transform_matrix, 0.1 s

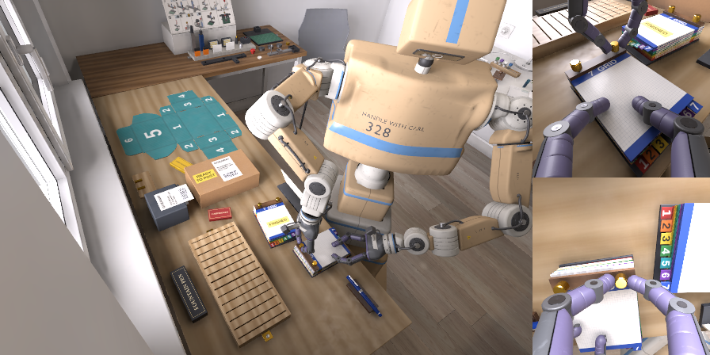R 370 -204 56, -1 -1 -100, -82 -57 1, 13, tips 0 -15 145, 0 14 145. L 349 -93 45, 10 -87 -49, -99 -11 0, 24, tips 0 20 146, 0 -20 147. Base. Camera 926 -235 914, -68 -13 -72, -25 96 7
right matrix: 0.573 -0.820 -0.007 0.370 -0.820 -0.573 -0.009 -0.204 0.004 0.011 -1.000 0.056; gripper: 0.013; thumb: 0.000 -0.015 0.145; index: 0.000 0.014 0.145
left matrix: 0.059 -0.994 0.096 0.349 -0.487 -0.113 -0.866 -0.093 0.871 0.004 -0.491 0.045; gripper: 0.024; thumb: 0.000 0.020 0.146; index: 0.000 -0.020 0.147
base: 0.000 0.000 0.000

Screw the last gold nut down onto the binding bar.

right matrix: 0.883 -0.470 -0.003 0.370 -0.470 -0.883 -0.011 -0.204 0.003 0.011 -1.000 0.056; gripper: 0.011; thumb: 0.000 -0.014 0.144; index: 0.000 0.013 0.145
left matrix: 0.060 -0.994 0.096 0.348 -0.501 -0.113 -0.858 -0.092 0.863 0.004 -0.504 0.039; gripper: 0.031; thumb: 0.000 0.023 0.147; index: 0.000 -0.024 0.147
